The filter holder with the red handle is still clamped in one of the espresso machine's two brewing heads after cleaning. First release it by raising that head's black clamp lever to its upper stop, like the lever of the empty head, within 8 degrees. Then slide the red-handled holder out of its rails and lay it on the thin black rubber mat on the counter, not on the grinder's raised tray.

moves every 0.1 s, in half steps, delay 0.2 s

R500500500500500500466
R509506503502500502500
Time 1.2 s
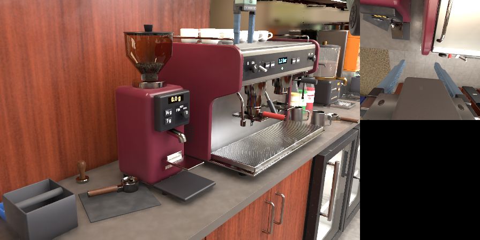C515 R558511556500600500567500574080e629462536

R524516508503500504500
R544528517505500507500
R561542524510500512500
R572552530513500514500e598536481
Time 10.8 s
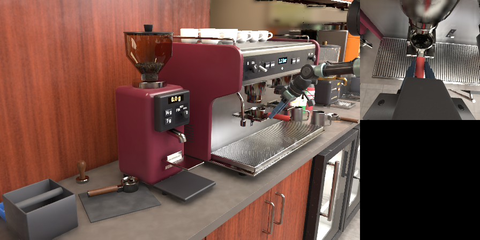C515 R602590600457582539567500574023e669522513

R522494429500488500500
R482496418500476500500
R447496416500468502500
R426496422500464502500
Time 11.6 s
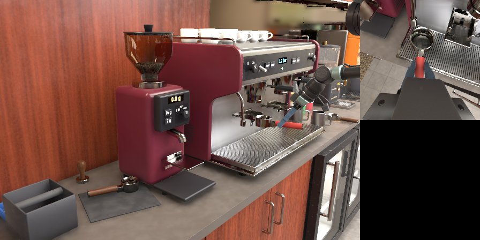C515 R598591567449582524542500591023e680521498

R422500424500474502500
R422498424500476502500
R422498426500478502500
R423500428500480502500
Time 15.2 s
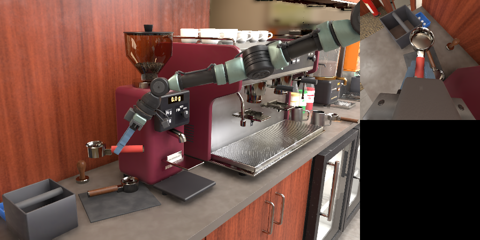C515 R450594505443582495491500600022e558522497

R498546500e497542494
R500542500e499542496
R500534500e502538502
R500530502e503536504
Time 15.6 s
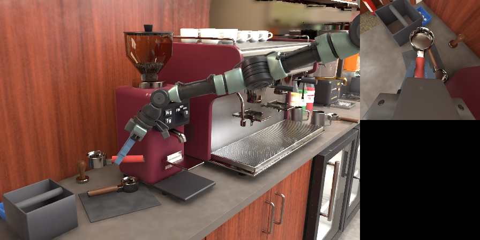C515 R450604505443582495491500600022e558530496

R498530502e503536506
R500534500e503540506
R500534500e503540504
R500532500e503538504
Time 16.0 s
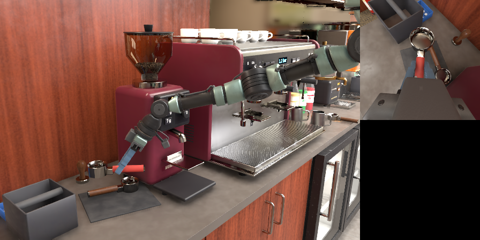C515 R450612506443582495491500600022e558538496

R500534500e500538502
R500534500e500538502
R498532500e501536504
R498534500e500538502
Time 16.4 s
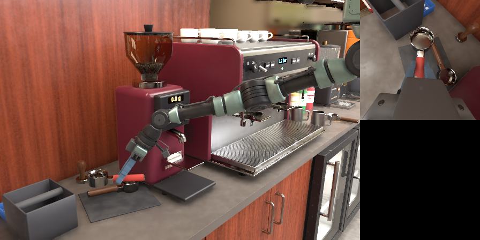C515 R450621506443582495491500600022e558547496

R500534502e503540504
R500534500e503538504
R500532500e503538504
R498530500e503536504
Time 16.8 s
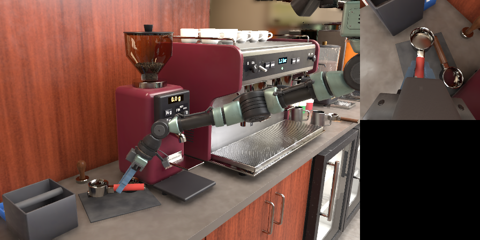C515 R450629505443582495491500600022e558555496

R498530500e503538506
R500528500e506540511
R500520500e506534513
Re503518508
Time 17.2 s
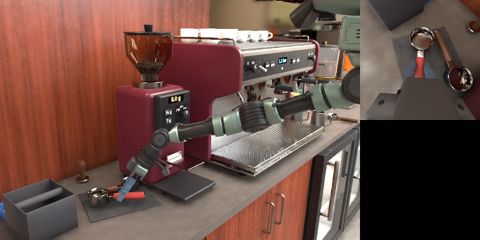C515 R450637505443582495491500600022e558563496

hold
hold
hold
R500500500500500502523
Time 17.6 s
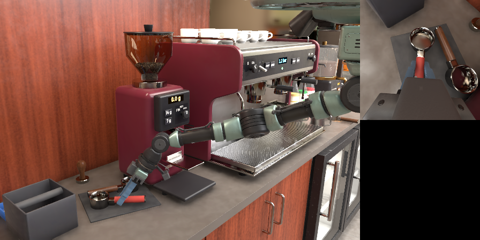C515 R450639506443582495491500600023e559567498

hold
R500500500500500500500
hold
hold
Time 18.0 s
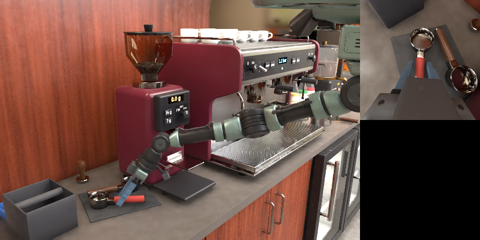C515 R450639505443582495491500600043e559568498

R506492501
R513476502
R525456504
R535436504500500500534
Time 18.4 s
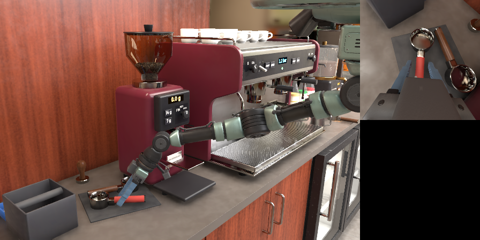C515 R451637506443582495491500600046e560568499

R541426503
R541424503e540488554
R533438502
R523456502
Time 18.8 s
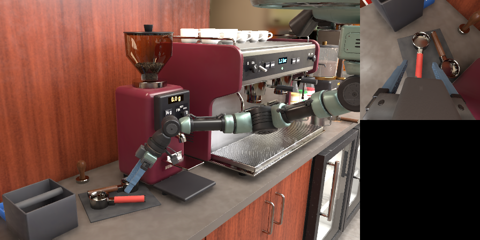C515 R459623506443582496492499600075e569569512

R512476500
R504492499
hold
hold
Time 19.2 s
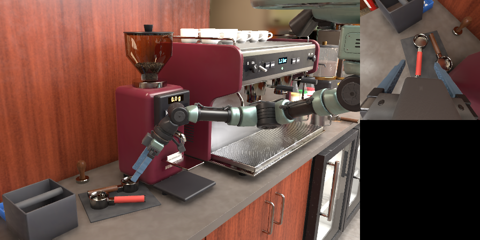C515 R463615507443582496492500600080e574567518

hold
hold
R500500500
hold
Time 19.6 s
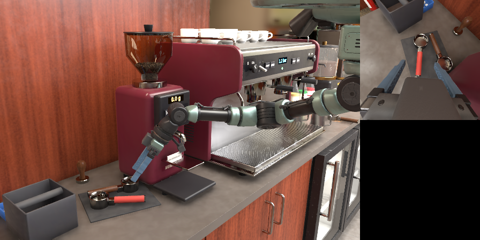C515 R463615507443582495491500600080e574567518

hold
hold
hold
hold
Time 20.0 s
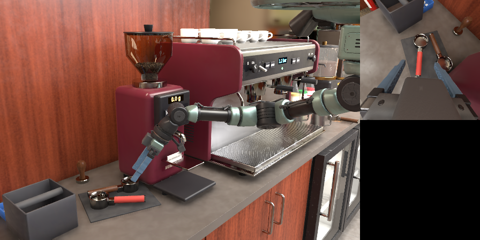C515 R463615507443582495491500600080e574567518

done
